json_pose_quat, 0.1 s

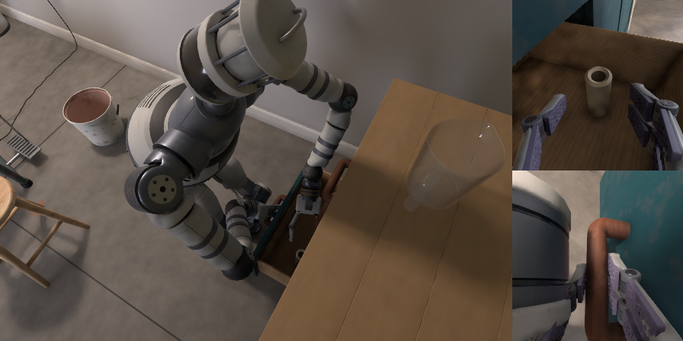R 168 77 54, 29 56 -78, 94 0 35, 23. L 328 12 113, 28 -78 -56, -94 -34 0, 74. Camera 438 -368 1220, -31 41 -86, 86 50 -6
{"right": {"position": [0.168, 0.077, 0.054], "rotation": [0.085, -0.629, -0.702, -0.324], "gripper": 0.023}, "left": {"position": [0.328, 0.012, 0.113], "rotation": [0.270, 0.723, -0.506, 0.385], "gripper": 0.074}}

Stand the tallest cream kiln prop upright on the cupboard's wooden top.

{"right": {"position": [0.167, 0.078, 0.054], "rotation": [0.088, -0.628, -0.704, -0.320], "gripper": 0.001}, "left": {"position": [0.330, 0.007, 0.108], "rotation": [0.269, 0.724, -0.506, 0.384]}}
